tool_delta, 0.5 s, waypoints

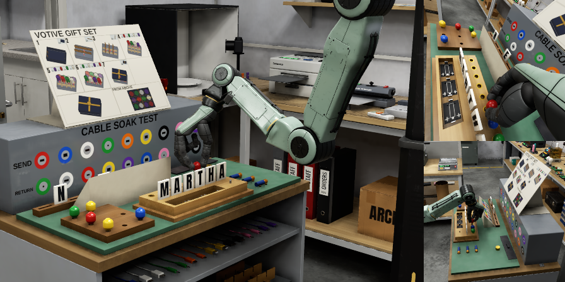R -40 519 1877, 15 98 -15, -99 14 -8, 15, tips 20 38 148, 31 71 150, 8 73 150, -13 51 68. Base. Camera 627, 0 24 97, 100 -1 0

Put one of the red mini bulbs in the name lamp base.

R499501506500500500486t501512497i499496499m499492497r500499500
